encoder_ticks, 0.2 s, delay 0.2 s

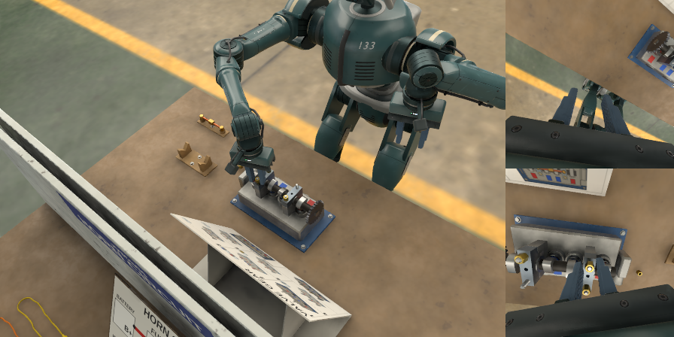R joints 98 8 -95 64 -81 90 -144, 540 -12 140, 0 0 -100, 35 -94 0, 22. L joints 130 71 -93 115 -61 114 -112, 329 318 313, 1 -1 -100, 31 -95 2, 40. Torso joints 332. Base. Camera 1056 628 1141, -41 -51 -76, -66 73 -14
3158,2136,967,2780,1123,3067,408,22,3529,2855,992,3356,1350,3349,775,40,332,0,0,2048

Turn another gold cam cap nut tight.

3158,2136,967,2780,1123,3068,410,0,3529,2855,992,3356,1350,3349,775,40,332,0,0,2048
